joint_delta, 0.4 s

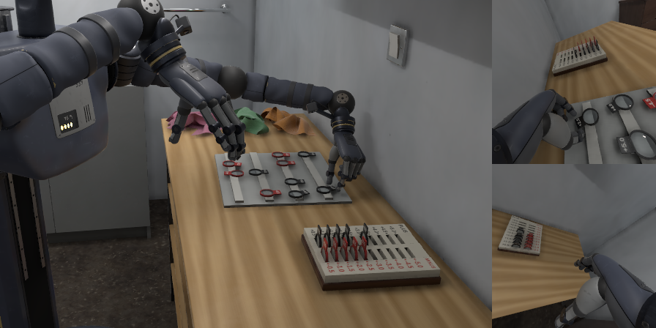R joints 107 40 -77 116 -104 97 -107, 495 -119 313, 0 0 -100, 100 0 0, 96, tips 15 -12 123, 21 106 124, 4 106 125, -13 107 122, -28 104 102. L joints 62 53 -60 46 114 -75 -56, 592 427 31, -18 -22 -96, -72 69 -2, 17, tips 15 -25 125, 15 -69 126, 6 -43 74, -10 -40 66, -21 -39 59. Torso joints 638. Base. Camera 873 -847 627, -36 85 -39, 92 40 3

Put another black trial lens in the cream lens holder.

R500500500501500500501500 L484508505520500528513491t500494500i500506500m500500500r500500500l500500500 B500500500
